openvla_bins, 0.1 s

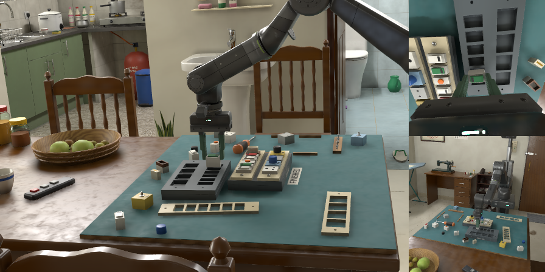R 25 53 1669, 7 96 26, -98 2 20, 39. Base. Camera 573, -7 -96 -26

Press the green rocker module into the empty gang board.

128 129 127 128 128 128 1 128 128 128
